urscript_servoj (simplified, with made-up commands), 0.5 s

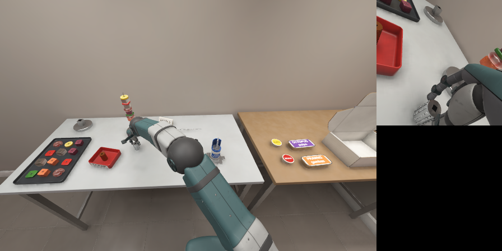R joints -48 54 60 29 0, 551 565 852, 0 0 -100, 67 74 0, 5, tips 1 32 125, 29 62 126, 7 44 73. Torso joints 513. Base. Camera 24 183 1474, 76 9 -65, 12 -99 0
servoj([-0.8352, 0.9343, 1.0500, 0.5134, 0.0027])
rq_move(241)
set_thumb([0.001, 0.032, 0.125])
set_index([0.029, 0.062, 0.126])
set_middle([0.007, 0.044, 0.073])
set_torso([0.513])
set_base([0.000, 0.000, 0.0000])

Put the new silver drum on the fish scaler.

rq_move(203)
set_thumb([0.011, 0.023, 0.125])
set_index([0.019, 0.072, 0.125])
set_base([0.000, 0.000, -0.0002])
